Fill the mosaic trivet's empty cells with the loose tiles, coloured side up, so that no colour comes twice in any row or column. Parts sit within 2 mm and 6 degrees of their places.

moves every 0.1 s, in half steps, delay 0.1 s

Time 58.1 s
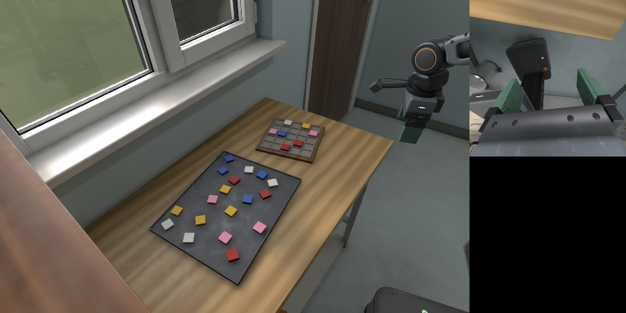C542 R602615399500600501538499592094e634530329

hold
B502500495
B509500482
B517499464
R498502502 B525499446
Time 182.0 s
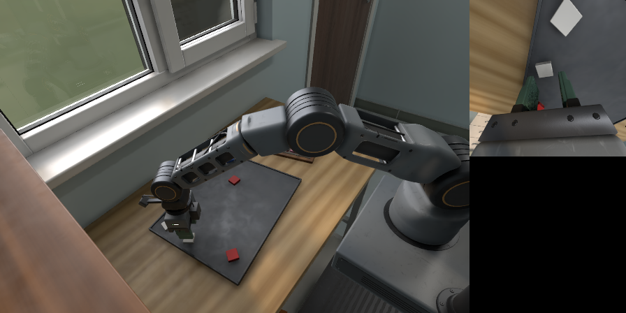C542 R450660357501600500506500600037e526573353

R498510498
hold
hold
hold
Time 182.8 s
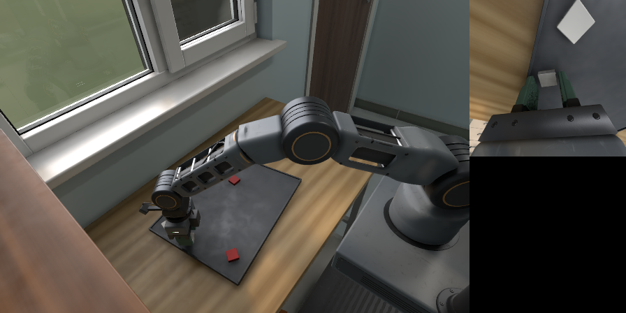C542 R450664358499600500506500600037e525575354

R500512500
hold
hold
R500500500500500500488
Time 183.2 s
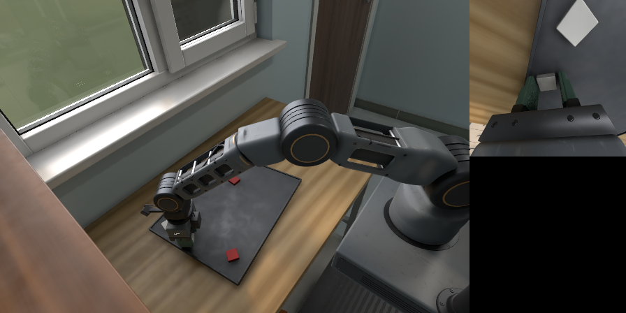C542 R450666358499600500506500600037e525576354

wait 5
R500500500500500500495
hold
hold
R500490500
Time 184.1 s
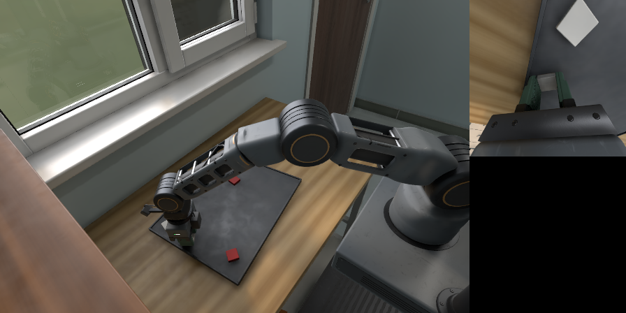C542 R450666358500600500506500600029e524576354

R502478502
R507460510500508500500
R517448521500520498500
R535450542500530498500
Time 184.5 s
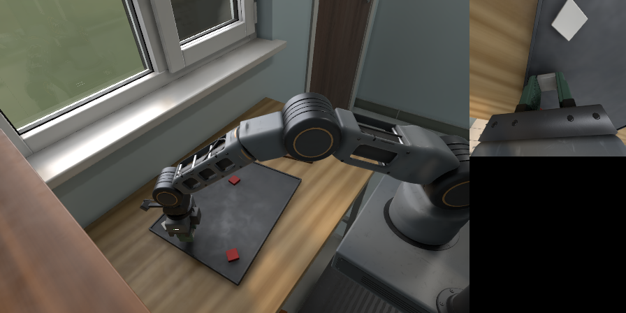C542 R451659360500600500512500599029e527571355

R550460561500534500500
R561478576500536500500
R565490580500538500500
R566498582500538498500
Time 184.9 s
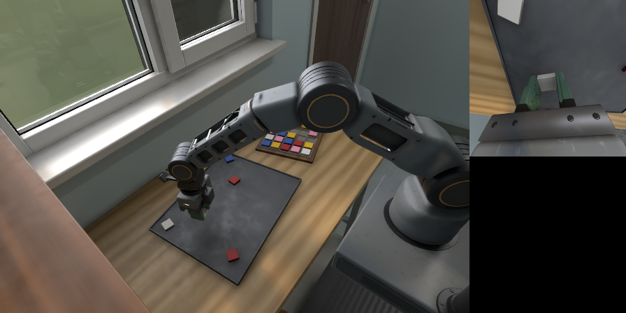C542 R465653377499600500541500591029e534559361

R566498582500538498500
R566500582500538500500
R568500582500538500500
R568500582500538500500
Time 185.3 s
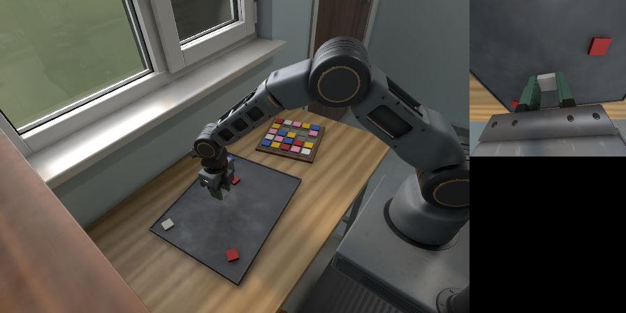C542 R477653392499600499562501579029e541553369

R566500582502538498500
R566500582502538498500
R566500582500538500500
R566500582500538500500
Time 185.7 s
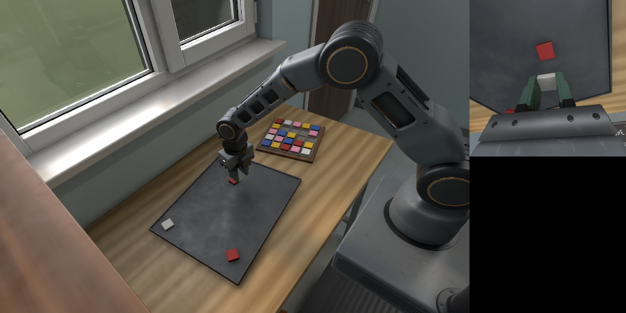C542 R491654409500600500581501559029e548550377

R566498582500538500500
R565500580500538498500
R568500582500538498500
R566500582502538500500
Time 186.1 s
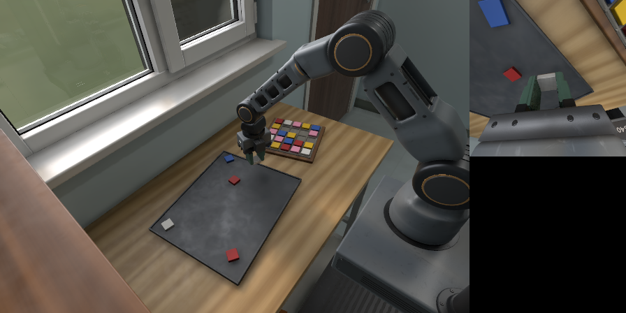C542 R506653428500600499595500531029e555549385

R566500582502538500500
R565500580500538500500
R565500580500538500500
R566500582500538498500
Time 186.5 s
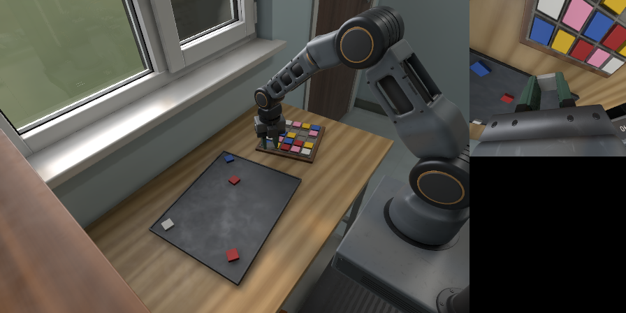C542 R520653445499600499600501504029e561550393

R566500582502538498500
R566504582502538500500
R565506580500538500500
R561508574500536500500
